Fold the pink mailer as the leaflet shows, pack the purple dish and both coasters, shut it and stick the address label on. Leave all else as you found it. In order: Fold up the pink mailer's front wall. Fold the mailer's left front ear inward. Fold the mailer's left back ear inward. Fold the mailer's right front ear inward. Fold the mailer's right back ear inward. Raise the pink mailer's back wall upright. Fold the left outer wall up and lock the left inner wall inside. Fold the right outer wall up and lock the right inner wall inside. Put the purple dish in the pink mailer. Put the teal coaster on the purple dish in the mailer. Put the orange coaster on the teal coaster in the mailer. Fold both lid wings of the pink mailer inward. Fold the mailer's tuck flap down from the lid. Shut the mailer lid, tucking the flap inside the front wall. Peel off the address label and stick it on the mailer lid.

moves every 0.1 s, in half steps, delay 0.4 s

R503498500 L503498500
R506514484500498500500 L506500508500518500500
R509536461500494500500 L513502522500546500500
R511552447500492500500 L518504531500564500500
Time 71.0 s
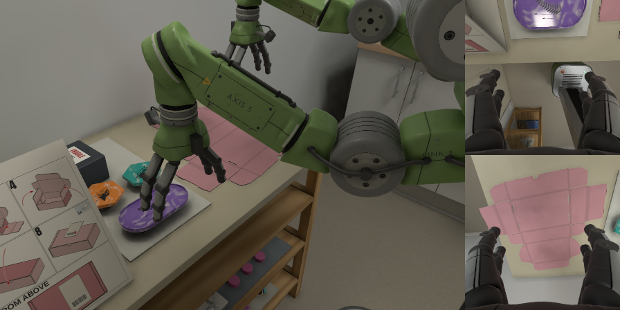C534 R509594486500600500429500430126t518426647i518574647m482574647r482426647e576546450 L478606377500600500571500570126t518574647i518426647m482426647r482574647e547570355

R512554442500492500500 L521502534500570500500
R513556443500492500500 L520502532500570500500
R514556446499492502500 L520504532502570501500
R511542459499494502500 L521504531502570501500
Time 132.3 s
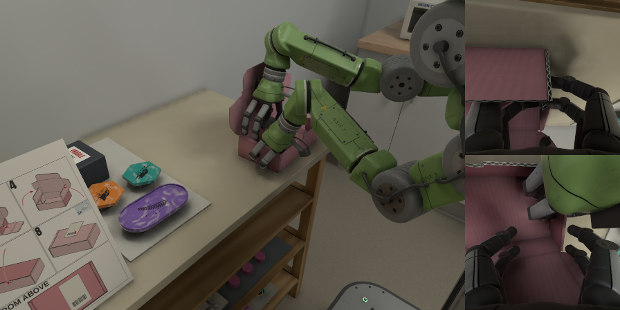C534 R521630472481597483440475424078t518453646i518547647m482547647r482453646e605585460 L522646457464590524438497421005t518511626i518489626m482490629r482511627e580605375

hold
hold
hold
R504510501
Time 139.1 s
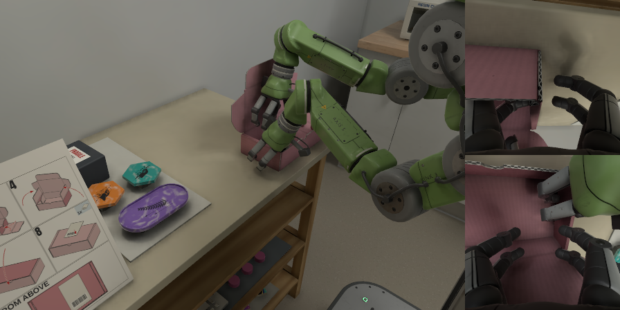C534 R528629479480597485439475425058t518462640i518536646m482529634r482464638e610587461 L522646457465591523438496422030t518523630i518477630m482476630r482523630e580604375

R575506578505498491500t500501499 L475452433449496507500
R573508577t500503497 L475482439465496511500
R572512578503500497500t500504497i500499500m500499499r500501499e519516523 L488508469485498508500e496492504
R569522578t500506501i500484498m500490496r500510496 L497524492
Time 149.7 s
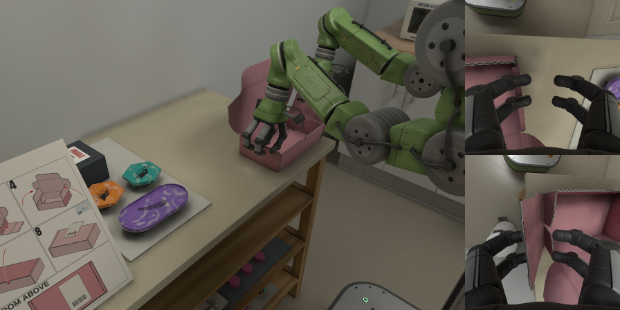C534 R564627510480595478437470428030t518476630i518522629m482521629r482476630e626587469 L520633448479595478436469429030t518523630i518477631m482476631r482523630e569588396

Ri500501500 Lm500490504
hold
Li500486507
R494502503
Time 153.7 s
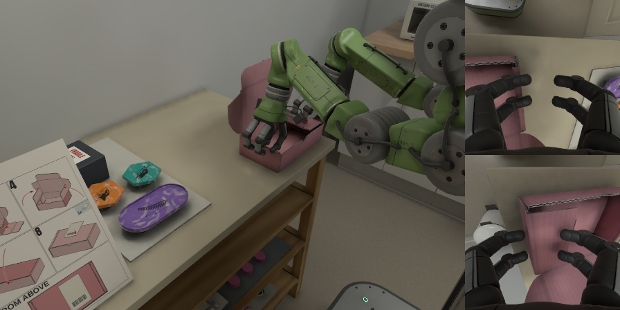C534 R557636497462592489438466430047t518469631i518532630m482531631r482469631e637598456 L520633448478595477437468429030t518523630i518477631m482476631r482523630e569588396

R499520499532504489500t500500499i500494500m500495500r500505500 Lm500497503
R500524500532502489500t500499500i500499500m500495500r500505500 Li500490505
R499528501529502492500i500501500m500495500r500499500
R500526503527500498500i500502500m500495500r500499500
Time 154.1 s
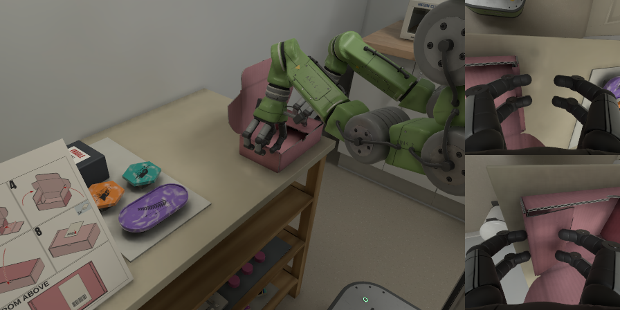C534 R557638497465593499436475428042t518472631i518530631m482526631r482474631e638599454 L520633448478595477437468429030t518523630i518477631m482476631r482523630e569588396

R503524503523500499500m500495500
R504520504517500502500m500495500 Li500489505
R504518507511500502500t500504499i500496499m500496498r500504498
R506514508t500506498i500494498m500495497r500506497
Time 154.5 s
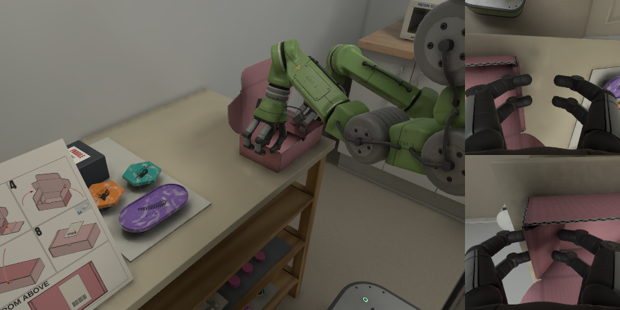C534 R557642498471593521433496426041t518472631i518529630m482520631r482476631e641602450 L520633448478595477437468429029t518523630i518477631m482477631r482523630e569588396

R506510508503500500500r500506498
R504506507t500504499i500496499m500495498r500505499
R504504507i500497500m500494499
R504504507t500502500i500497499m500493498r500503499
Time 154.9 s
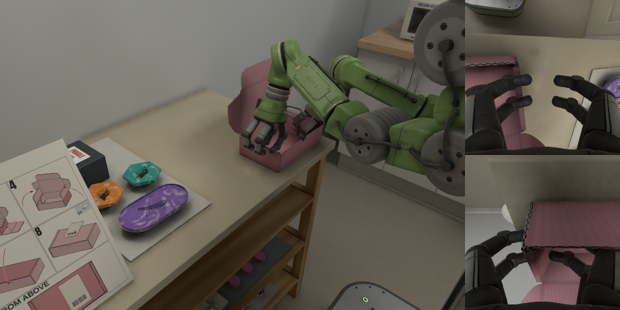C534 R558645499469590531434503425037t518474630i518527630m482517630r482477630e645605448 L520633448478595477437468429029t518523630i518477631m482477631r482523630e569588396

R504504507t500502500i500496499m500492498r500504499
Rt500502499i500495498m500491496r500504498
Rt500502499i500494498m500490496r500504498 Lm500498502
Rt500502499i500493498r500505498
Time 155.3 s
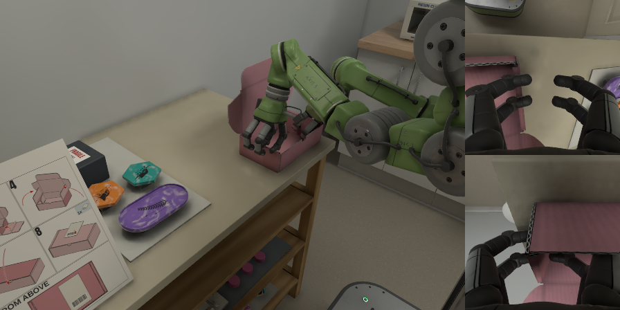C534 R559646499469590532434504425029t518479629i518524629m482517630r482482629e646605447 L520633448478595477437468429030t518523630i518477631m482477631r482523630e569588396

Ri500493497m500489495r500506497
Rt500502499i500492497m500488495r500507497
Rm500488494
R504504507t500502499i500491496m500487494r500508496
Rt500502499i500490495m500486493r500509495
Rt500503499i500489495m500485493r500510495
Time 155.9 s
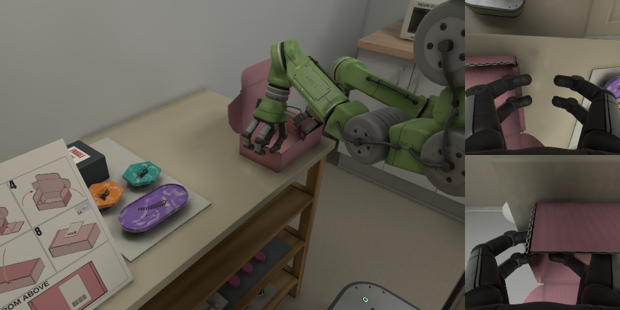C534 R559646499469590532434503425025t518482628i518523629m482516629r482483628e646605447 L520633448478595477437468429030t518523630i518477631m482477631r482523630e569588396

Rm500485492
Rt500503499i500488495m500484492r500511495
Ri500488494m500483491r500512494
Rt500504498i500488494
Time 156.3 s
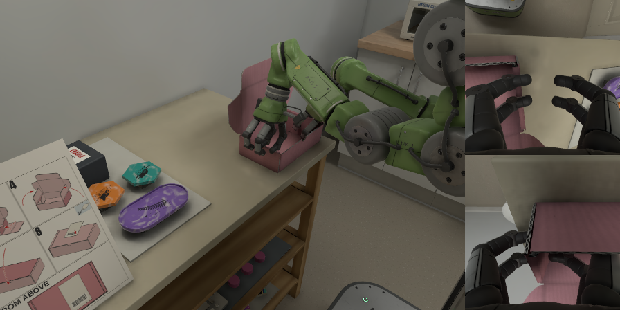C534 R559646499469590532434503425023t518483627i518522629m482516629r482483628e646605447 L520633448478595477437468429030t518523630i518477631m482477631r482523630e569588396

Rm500484491r500512493 Lm500499502
Rt500503498i500492496m500485491r500512493
Rt500503498m500485491r500512493
Ri500496498r500512493
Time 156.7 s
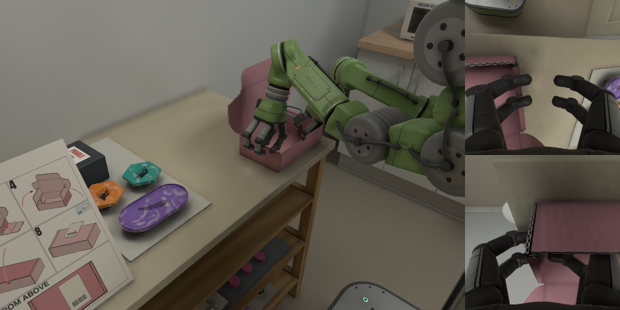C534 R559646500469590532433503425018t518484627i518519628m482514629r482484628e646605447 L520633448478595477437468429030t518523630i518477631m482477631r482523630e569588396

Ri500498500m500486492r500512494
Rt500509498i500488495m500480489r500519491
Rm500479489 L500518497t500503500i500485504m500495501r500503500
Rt500509497i500487493m500478487r500520489 L506498508500500497500t500509500i500478503m500488501r500508500
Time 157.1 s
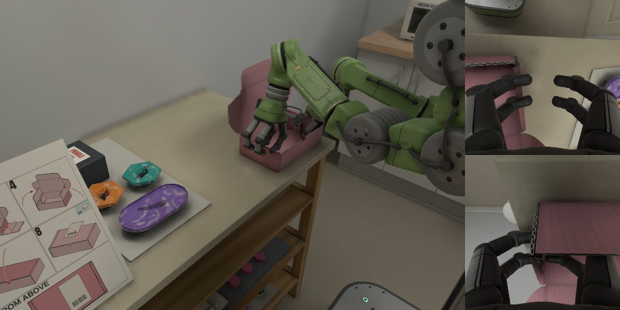C534 R559646500469590532433504425008t518487625i518512625m482510627r482487626e646605447 L520633448478595477437468429029t518523630i518478631m482477631r482523630e569588396

Rt500509495i500485490m500477484r500521487 L511476524507500493500t500512505i500469508m500480508r500513507
Rt500510494m500476483 L517470543515498490500t500513511i500463513m500478514r500515513
R500504500t500511494i500484489r500522485 L523478557522500485500t500515515i500476511m500489512r500513513
Ri500484488m500475482 L528486561526500481500i500501507m500494507r500511509
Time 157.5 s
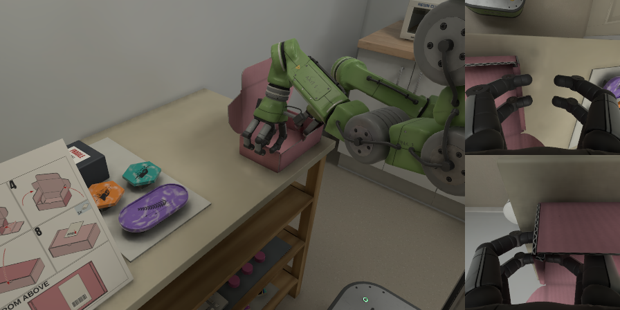C534 R560646500469590532433504426005t518489627i518511626m482509629r482488628e646605447 L520633448478595477437468429030t518523630i518477631m482477631r482523630e569588397

Ri500483487r500523484 L528488561528500479500i500513503m500499503
Rt500512493i500482486m500474481r500524483 L526490563528500479500i500513501
Re500498500 L528492564528500479500t500502500i500507500e488508516
Ri500481485m500473480r500525482e499506501 L528492564526500481500m500501500e493508507
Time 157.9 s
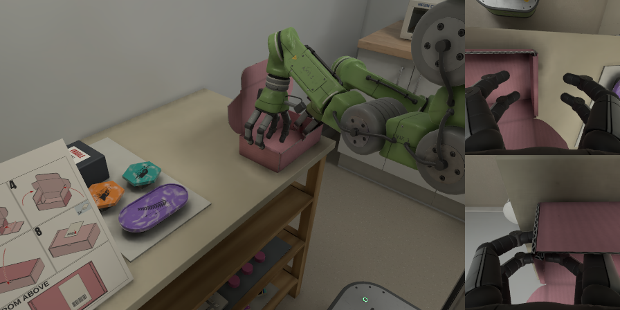C534 R559646500469590532433504425005t518489627i518510626m482509629r482488628e646605447 L523629457487598487434481427086t518540642i518439644m482453644r482541642e567584399

Rt500513492i500480484m500472479 L529494566525502482500t500501500
L535502568522502485500
L543510571515500490500
L552518573
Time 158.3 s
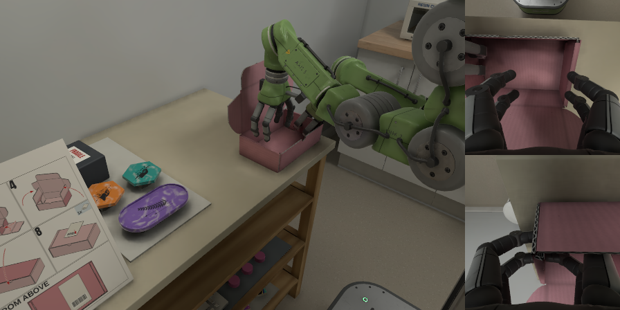C534 R559646500469590532433504425005t518489627i518510626m482509629r482488628e646605447 L530627472502600507434506426079t518546647i518451647m482452647r482547647e565583403

L552520570
L533514544503500500500
L512506514
Ri500480482
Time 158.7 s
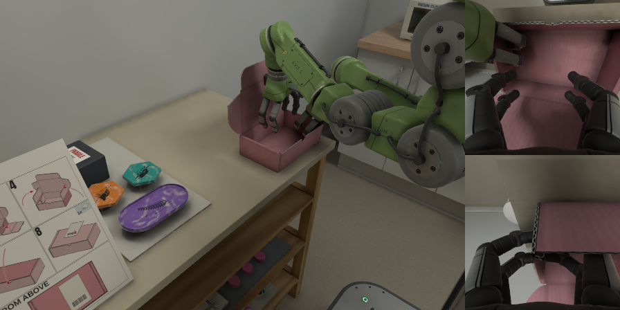C534 R559646500469590532433504425005t518489627i518510626m482509629r482488628e646606447 L537627487513597521435525428079t518547647i518452647m482453646r482547647e564584407

hold
hold
hold
Rt500510495i500483486m500476484r500521486 L499512499500498500500
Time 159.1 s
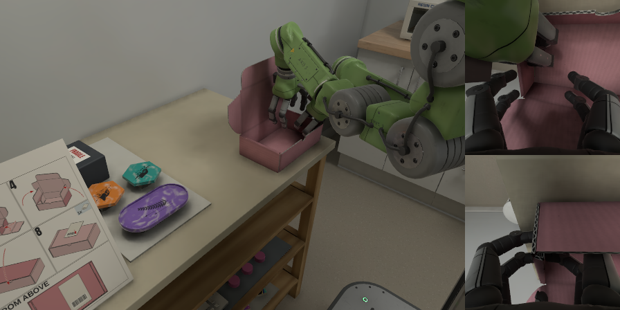C534 R559646501469590532433503425005t518489627i518510626m482509629r482488628e646606447 L545630498514597522435526428079t518547647i518452647m482453646r482547647e565584413

Rt500506498i500488490m500481489r500516491 L496524499
Rt500504499i500491492m500484491r500513493 L494528495500498500500
Rt500505498i500489490m500482490r500515491 L490526490
Rt500512493i500482483m500474481r500524483 L491530486
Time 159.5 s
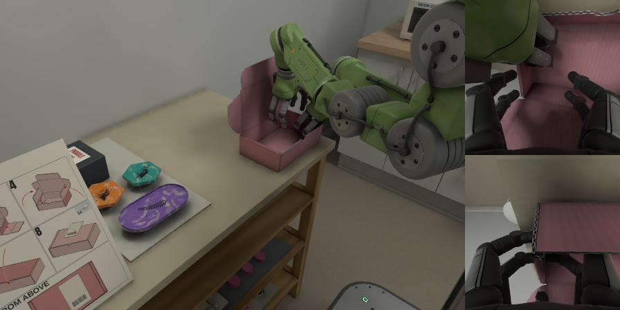C534 R559646501469590532433504425005t518489627i518510626m482509629r482488628e646606447 L544630497514596523435526429079t518547647i518452647m482453646r482547647e565584413

Rt500513492i500480482m500473479r500525481 L491536486i500505501
Rr500526481 L494536489i500508502m500505501
Li500512502m500508502
Li500515502m500511502
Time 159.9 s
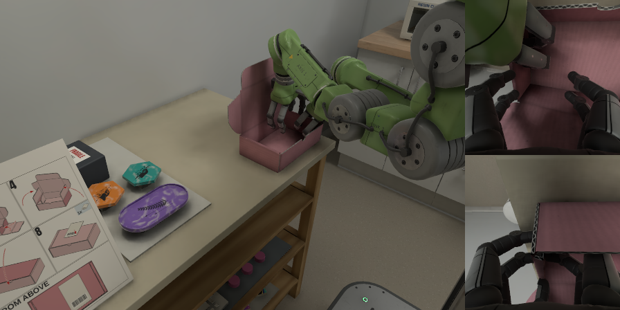C534 R559646500469590532433504425005t518489628i518510626m482509630r482488629e646606447 L543634497514596524436527428082t518547647i518449646m482451646r482547647e564586412

Li500518502m500513502
Li500520502m500515502
Li500522502m500516501
Li500523502m500517501
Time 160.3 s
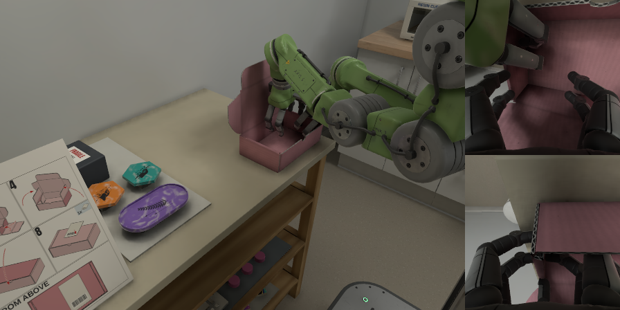C534 R559646500469590532433504426005t518489628i518510626m482509630r482488629e646606447 L542636496516595527436531429089t518547647i518442645m482445646r482547647e564587410

Li500524502m500518501
Li500525501m500518501
L497530492i500526501m500519501
Ri500480481 Li500527501
Li500528500m500520500
